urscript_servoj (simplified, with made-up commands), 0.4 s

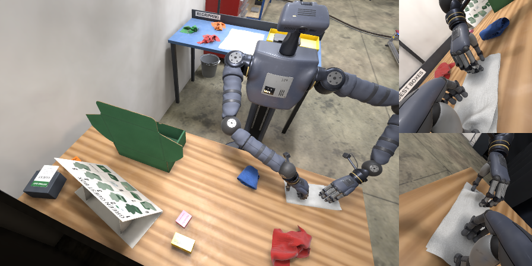R joints 64 -7 -93 62 87 -47 -36, 445 217 16, 0 -1 -100, -13 99 -1, 34, tips 15 22 124, 21 72 125, 4 72 125, -12 72 122, -28 74 109. L joints 49 86 -92 100 163 -22 -105, 413 374 26, 16 -18 -97, -64 73 -24, 63, tips 15 -8 124, 21 -86 125, 4 -86 125, -13 -86 122, -27 -89 109. Torso joints 724. Base. Camera 1003 -134 962, -62 -18 -76, -30 95 2
right: servoj([1.1136, -0.1243, -1.6160, 1.0737, 1.5252, -0.8182, -0.6274])
right: rq_move(164)
right: set_thumb([0.015, 0.022, 0.124])
right: set_index([0.021, 0.072, 0.125])
right: set_middle([0.004, 0.072, 0.125])
right: set_ring([-0.012, 0.072, 0.122])
right: set_little([-0.028, 0.074, 0.109])
left: servoj([0.8556, 1.5022, -1.5980, 1.7528, 2.8379, -0.3902, -1.8249])
left: rq_move(87)
left: set_thumb([0.015, -0.008, 0.124])
left: set_index([0.021, -0.086, 0.125])
left: set_middle([0.004, -0.086, 0.125])
left: set_ring([-0.013, -0.086, 0.122])
left: set_little([-0.027, -0.089, 0.109])
set_torso([0.724])
set_base([0.000, 0.000, 0.0000])

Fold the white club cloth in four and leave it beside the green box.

right: servoj([1.1036, -0.1233, -1.6154, 1.0644, 1.5276, -0.8111, -0.6434])
right: rq_move(166)
right: set_thumb([0.015, 0.025, 0.124])
right: set_middle([0.005, 0.072, 0.125])
right: set_ring([-0.012, 0.067, 0.122])
right: set_little([-0.028, 0.069, 0.109])
left: servoj([0.8180, 1.5255, -1.5774, 1.7555, 2.8829, -0.4066, -1.8780])
left: rq_move(85)
left: set_thumb([0.015, -0.007, 0.124])
left: set_middle([0.004, -0.086, 0.126])
left: set_little([-0.027, -0.089, 0.110])
set_base([0.000, 0.000, -0.0001])
